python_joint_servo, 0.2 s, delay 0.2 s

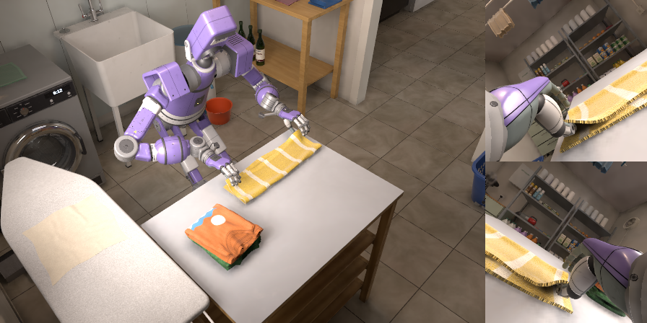R joints 62 68 -66 135 -32 -65 95, 511 -209 859, 70 0 -72, 72 0 70, 36, tips 15 21 124, 21 72 126, 4 73 125, -12 73 122. L joints 22 40 -15 137 -21 -48 54, 500 205 861, 69 0 -72, -72 0 -69, 37, tips 15 -21 124, 21 -73 125, 4 -73 125, -13 -73 122. Torso joints 339. Base. Camera 1480 -1016 2102, -56 49 -67, 68 73 -3
right.servo_j([1.084, 1.180, -1.148, 2.360, -0.556, -1.131, 1.651])
right.gripper.move(0.036)
right.move_thumb(0.015, 0.021, 0.124)
right.move_index(0.021, 0.072, 0.126)
right.move_middle(0.004, 0.073, 0.125)
right.move_ring(-0.012, 0.073, 0.122)
left.servo_j([0.378, 0.696, -0.258, 2.400, -0.371, -0.838, 0.942])
left.gripper.move(0.037)
left.move_thumb(0.015, -0.021, 0.124)
left.move_index(0.021, -0.073, 0.125)
left.move_middle(0.004, -0.073, 0.125)
left.move_ring(-0.013, -0.073, 0.122)
torso.move(0.339)
base.move(0.000, 0.000, 0.000)

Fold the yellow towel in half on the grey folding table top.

right.servo_j([1.066, 1.237, -1.133, 2.360, -0.566, -1.092, 1.697])
left.servo_j([0.340, 0.737, -0.201, 2.396, -0.341, -0.800, 0.966])
